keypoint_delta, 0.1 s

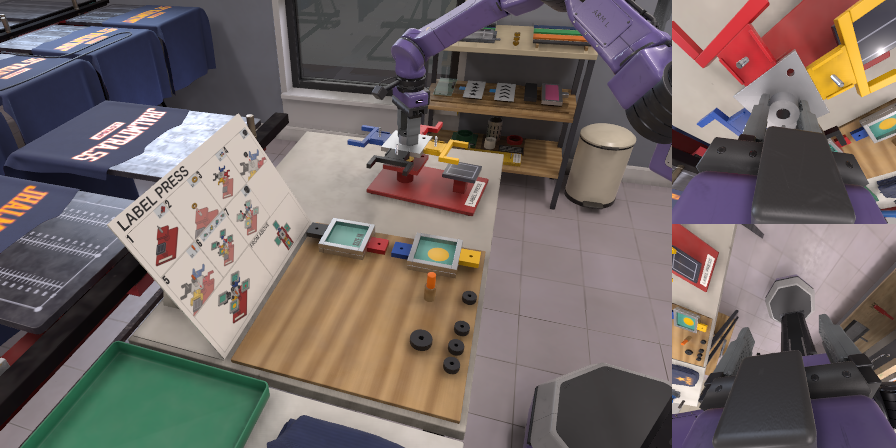R 615 304 1062, 0 100 0, 94 0 35, 94. L 158 554 1118, 0 100 0, 32 0 -95, 40. Base. Camera 693, -2 59 81, 100 4 0

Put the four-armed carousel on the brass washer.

R501500499500499501500499501 L501503499495501510503500491 B500500500
